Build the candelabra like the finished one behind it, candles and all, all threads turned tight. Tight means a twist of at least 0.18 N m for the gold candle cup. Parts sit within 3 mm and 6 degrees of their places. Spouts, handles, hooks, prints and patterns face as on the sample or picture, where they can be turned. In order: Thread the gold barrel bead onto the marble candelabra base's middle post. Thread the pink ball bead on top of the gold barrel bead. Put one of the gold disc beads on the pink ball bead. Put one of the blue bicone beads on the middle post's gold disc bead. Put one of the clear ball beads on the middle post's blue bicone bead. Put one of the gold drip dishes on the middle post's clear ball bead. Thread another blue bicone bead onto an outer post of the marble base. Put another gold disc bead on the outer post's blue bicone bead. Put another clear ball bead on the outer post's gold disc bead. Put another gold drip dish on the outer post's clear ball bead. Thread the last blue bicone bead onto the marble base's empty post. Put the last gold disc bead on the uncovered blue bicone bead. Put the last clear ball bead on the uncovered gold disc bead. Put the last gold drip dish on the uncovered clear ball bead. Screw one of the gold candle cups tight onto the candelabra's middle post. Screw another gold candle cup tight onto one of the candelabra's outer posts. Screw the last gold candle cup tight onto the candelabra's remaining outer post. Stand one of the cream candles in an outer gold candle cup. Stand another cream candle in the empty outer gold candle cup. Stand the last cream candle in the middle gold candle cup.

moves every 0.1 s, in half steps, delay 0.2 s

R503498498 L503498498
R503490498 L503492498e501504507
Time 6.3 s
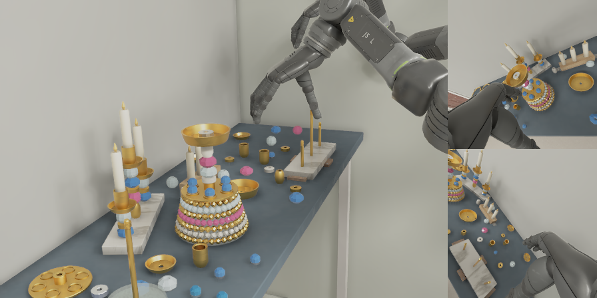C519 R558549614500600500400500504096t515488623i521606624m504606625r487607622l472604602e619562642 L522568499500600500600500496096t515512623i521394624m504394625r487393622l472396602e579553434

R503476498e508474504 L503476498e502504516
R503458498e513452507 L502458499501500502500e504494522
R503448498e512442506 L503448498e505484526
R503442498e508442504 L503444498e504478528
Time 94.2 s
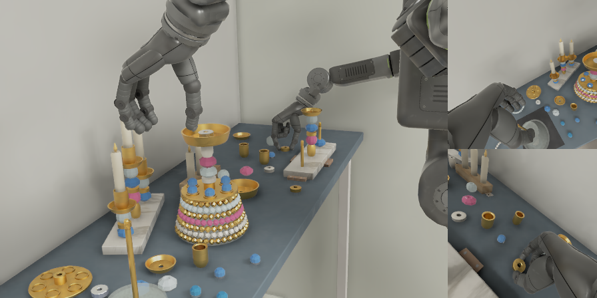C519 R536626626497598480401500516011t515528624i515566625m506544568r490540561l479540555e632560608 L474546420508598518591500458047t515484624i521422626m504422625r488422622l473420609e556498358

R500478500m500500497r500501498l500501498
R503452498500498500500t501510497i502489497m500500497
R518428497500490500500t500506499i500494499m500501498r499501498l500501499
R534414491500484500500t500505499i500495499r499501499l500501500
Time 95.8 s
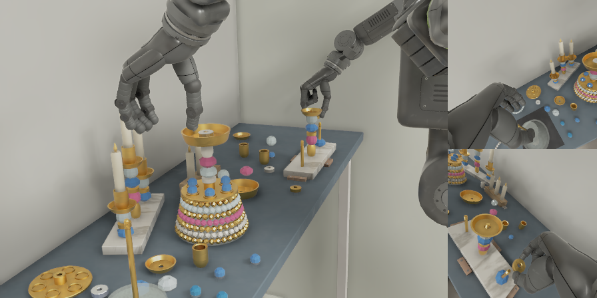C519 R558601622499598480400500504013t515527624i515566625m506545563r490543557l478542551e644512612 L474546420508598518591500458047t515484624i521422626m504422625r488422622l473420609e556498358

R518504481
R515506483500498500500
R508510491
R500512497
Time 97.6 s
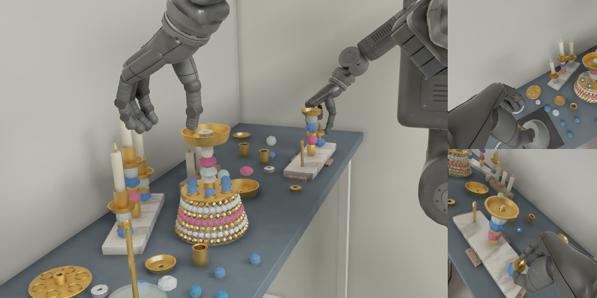C519 R561614618499598480400500503013t515528624i515566625m506544564r490542557l479541552e644520613 L474546420508598518591500458047t515484624i521422626m504422625r488422622l473420609e556498358

hold
Rt500504499
Rt500501500i500498500
R498500501500498500500t500499500i500501500
R498496501t500499500i500501500
R497476500t500498500i500502500
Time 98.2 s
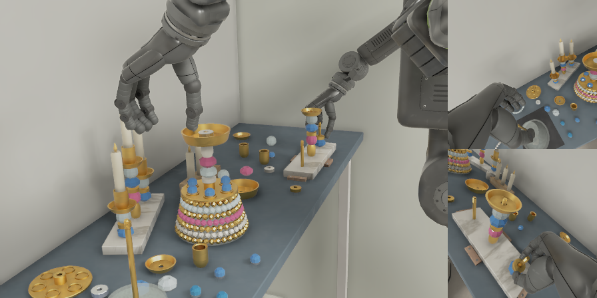C519 R561616618499598480400500503013t515527624i515566625m506544564r490542557l479541552e644523613 L474546420508598518591500458047t515484624i521422626m504422625r488422622l473420609e556498358

R497452500500502500500t500497500i500502500
R499438498t500494500i500506500m500500501r500499501l500500501
R498442504t500489500i500511500m500499505r500500503
R488454527502496499500t500488500i500512500m500499507r500500504l500498505
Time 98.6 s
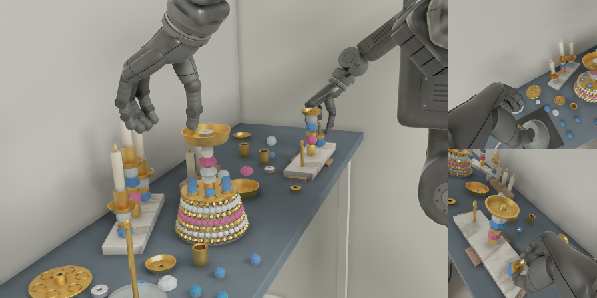C519 R561611618499598480400500503017t515525624i515569625m506544564r490542557l479541552e644518612 L474546421508598518591500458047t515484624i521422626m504422625r488422622l473420609e556498358

R474470551502492499500m500499507r500499503
R457498561506488501500r500500502l500500503
R448524563510488500500m500500503r500500502l501500502
R438540561514492499500r500500502
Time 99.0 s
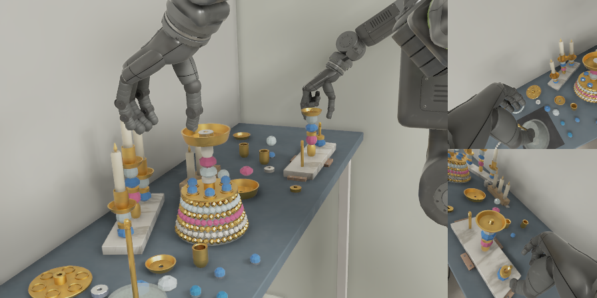C519 R559601623500598482400500500034t515513624i515581625m506543571r490542561l478539556e644514612 L474546420508598518591500458047t515484624i521422626m504422625r488422622l473420609e556498358

R420542554517496499500r500500502l501499502
R406540542518498501500r500500502
R400536532517500502500l500500501
R412532520514500502500r500499501
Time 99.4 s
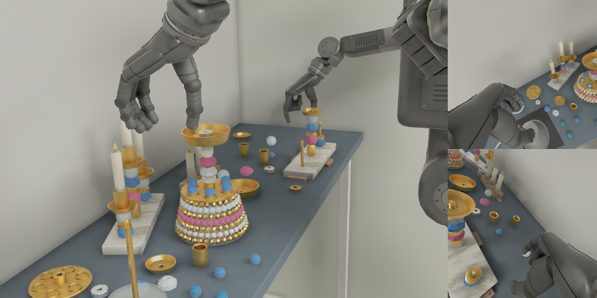C519 R546608636501599490400500494037t515511624i515582625m506543574r490542564l479539558e637546612 L474546421508598518591500458047t515484624i521422626m504422625r488422622l473420609e556498358

R435528510510498500500r500499501
R462520507
R484510502504500502500
hold
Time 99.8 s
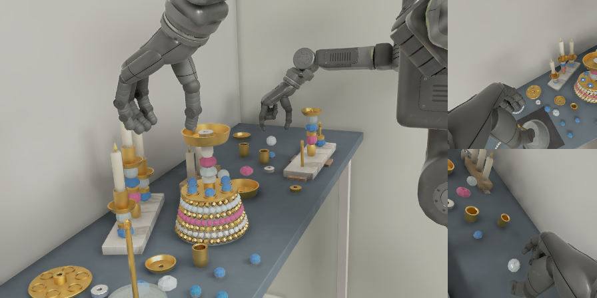C519 R529616641501600498400501494037t515511624i515582625m506543574r490541565l479539559e620559610 L473546420508598518591500458047t515484624i521422626m504422625r488422622l473420609e556498358

hold
hold
R498498501
R498502501t500503500i500497500
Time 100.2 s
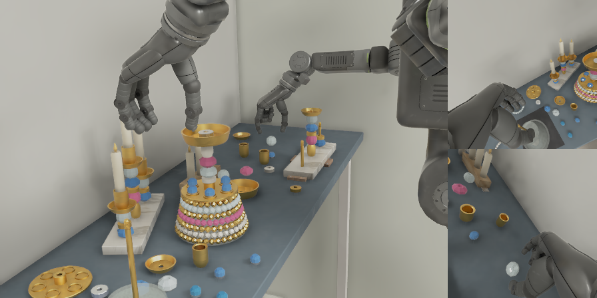C519 R527617641500600500400500494037t515511624i515582625m506543574r490541566l479539559e618561609 L474546420508598518591500458047t515484624i521422626m504422625r488422622l473420609e556498358

R500520503t500509500i500491500
R500538503t500512500i500488500
R500540500t500511500i500488500
R500530500t500509500i500495500
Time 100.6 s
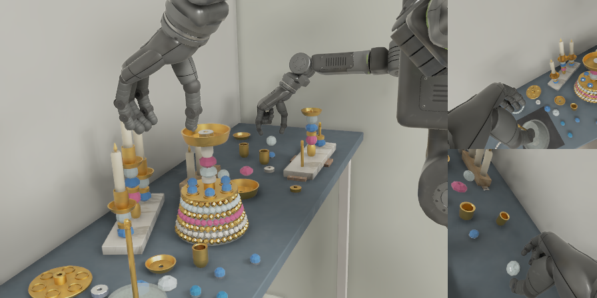C519 R527620642500600500400500494028t515517624i515576625m506543574r490541566l479539559e618561609 L473546420508598518591500458047t515484624i521422626m504422625r488422622l473420609e556498358

R500516500t500502500i500495500
Rt500499500
R500502500500502500500t500502499i501494499m500500499
Rt501509498i502491498m500500497r500500497l500500498
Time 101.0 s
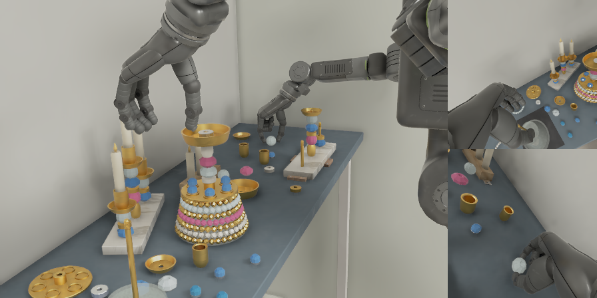C519 R527625642500600500400500494016t515525624i515568626m506543574r490541566l479539559e616564608 L473546420508598518591500458047t515484624i521422626m504422625r488422622l473420609e556498358

R498502501499502498500t501514497i502488497l501500497
Rm500500497r500500497
R500500500500502500500t501514497i501487496m500500497r500500497l501501497
R500500500m500500497
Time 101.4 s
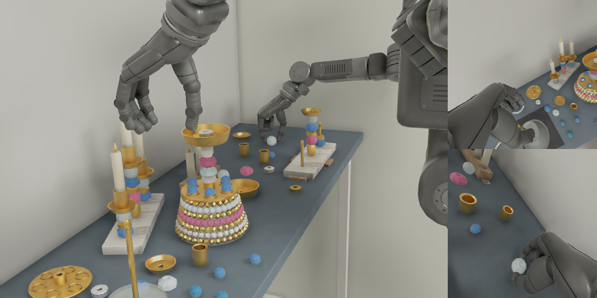C519 R527625642500600499400500495014t515526624i516566625m506543571r490541563l479539557e616564608 L474546420508598518591500458047t515484624i521422626m504422625r488422622l473420609e556498358

Rm500500497r500500497l500500498
Rm500500497r500500497l500500498
R500498500
R500482497500502500500m500500497r500501498l500501498
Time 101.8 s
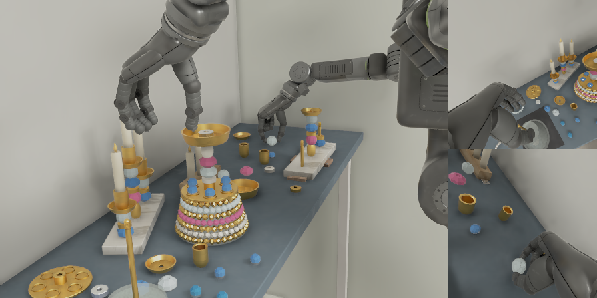C519 R527625642500600500400500496014t515526624i515566625m507543568r490541560l479540554e617564608 L473546420508598518591500458047t515484624i521422626m504422625r488422622l473420609e556498358

R504462492500504500500
R517436482500514500500
R534420471500524500500m500501498r499501499l500501499
R550412464500530500500
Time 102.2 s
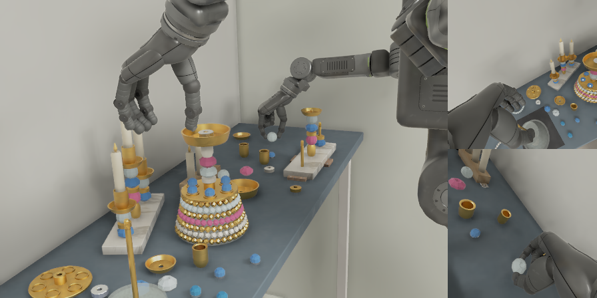C519 R528620640500600500400500498014t515526624i515566625m507543564r490541557l479540552e619562609 L473546421508598518591500458047t515484624i521422626m504422625r488422622l473420609e556498358

R561414458500530500500
R571428455500530500500t502514497m500501500r500501499
R577444453499526498500
R579466454497528500500e538310496
